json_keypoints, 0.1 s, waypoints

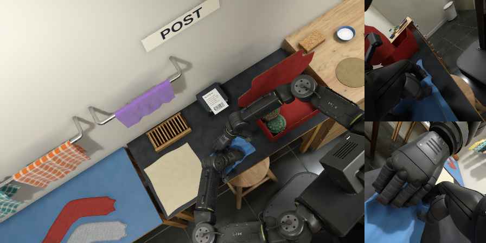R 502 129 13, 1 2 -100, 14 99 2, 29, tips 13 21 104, 18 62 105, 3 63 105, -11 63 103, -23 65 92. L 422 137 12, 0 -2 -100, 14 99 -2, 21, tips 14 -29 102, 17 -61 104, 3 -64 104, -11 -63 103, -23 -65 92. Base. Camera 138 340 1502, 38 -10 -92, -67 -72 -19
{"right": {"points": [500.7, 126.2, 132.9, 498.0, 104.8, 12.4, 505.0, 152.9, 13.5], "thumb": [12.6, 21.1, 103.6], "index": [17.5, 61.7, 105.3], "middle": [3.3, 62.9, 104.7], "ring": [-10.9, 63.3, 102.5], "little": [-23.4, 65.0, 92.0]}, "left": {"points": [422.8, 138.9, 131.9, 425.0, 157.4, 11.5, 419.4, 116.6, 12.2], "thumb": [13.7, -28.9, 101.6], "index": [17.3, -61.4, 104.5], "middle": [3.1, -64.1, 104.3], "ring": [-10.7, -63.2, 102.5], "little": [-23.4, -64.7, 92.0]}, "base": [0.0, 0.0, 0.000]}

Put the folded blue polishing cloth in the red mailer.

{"right": {"points": [501.1, 126.1, 130.0, 497.2, 97.7, 9.5, 505.9, 159.1, 10.6], "thumb": [12.6, 10.0, 104.6], "index": [17.5, 64.8, 105.8], "middle": [3.3, 64.4, 105.2], "ring": [-10.8, 64.0, 102.5], "little": [-23.3, 66.5, 91.9]}, "left": {"points": [423.4, 139.5, 128.6, 424.6, 153.0, 8.4, 420.4, 122.4, 8.9], "thumb": [13.7, -32.9, 101.6], "index": [17.3, -56.4, 104.5], "middle": [3.1, -59.3, 103.9], "ring": [-10.7, -58.2, 102.5], "little": [-23.4, -59.7, 92.0]}, "base": [0.2, -0.1, -0.001]}
